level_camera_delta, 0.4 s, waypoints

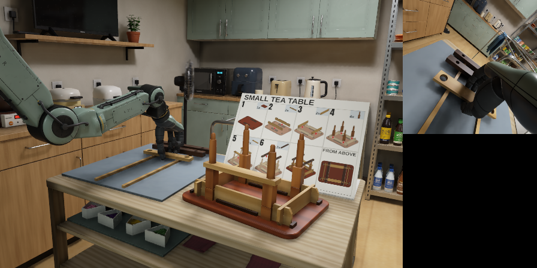R -121 351 1208, 0 100 -1, 48 1 88, 40, tips 19 26 148, 31 86 150, 8 86 150, -13 48 80. Base. Camera 381, 0 22 98, 100 -2 0

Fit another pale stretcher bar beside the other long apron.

R500499501500500500495t500503500i499494499m500497500r500500500 B500500500
